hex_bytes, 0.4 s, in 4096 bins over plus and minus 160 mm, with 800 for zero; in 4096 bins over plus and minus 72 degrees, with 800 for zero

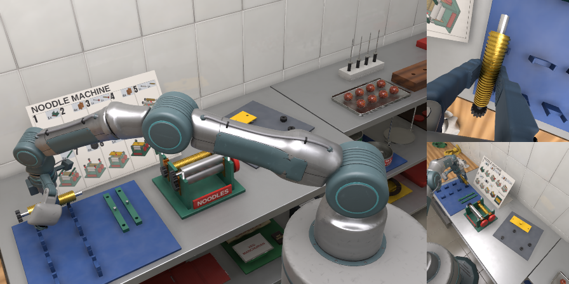R -496 866 947, -10 98 18, 50 20 -84, 31. Base. Camera 928, -3 57 82, 100 5 0

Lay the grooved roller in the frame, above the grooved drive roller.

C0182A5CA7BF8077FBFED800800800
